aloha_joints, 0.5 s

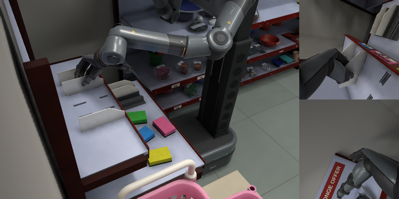R joints 8 7 -27 138 -23 -58 128, 545 -86 554, 70 70 15, 71 -67 -20, 96, tips 17 -13 122, 29 106 124, 6 107 125, -18 107 121. L joints 46 41 -33 76 82 -55 -87, 737 169 264, 62 -4 -79, 9 100 2, 3, tips 17 -36 123, 24 -56 125, 6 -55 124, -13 -53 121. Torso joints 762. Camera 884 1040 898, -33 -68 -65, -90 43 0
[0.810, 0.709, -0.582, 1.325, 1.432, -0.962, -1.520, 0.03, 0.017, -0.036, 0.123, 0.024, -0.056, 0.125, 0.006, -0.055, 0.124, -0.013, -0.053, 0.121, 0.142, 0.116, -0.474, 2.402, -0.407, -1.004, 2.233, 1.00, 0.017, -0.013, 0.122, 0.029, 0.106, 0.124, 0.006, 0.107, 0.125, -0.018, 0.107, 0.121, 0.762]

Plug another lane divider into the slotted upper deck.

[0.646, 0.875, -0.530, 1.751, 1.344, -0.971, -1.255, 0.22, 0.017, -0.027, 0.123, 0.025, -0.066, 0.125, 0.006, -0.065, 0.125, -0.014, -0.064, 0.121, 0.144, 0.117, -0.472, 2.401, -0.405, -1.004, 2.232, 1.00, 0.017, -0.013, 0.122, 0.029, 0.106, 0.124, 0.006, 0.107, 0.125, -0.018, 0.107, 0.121, 0.762]
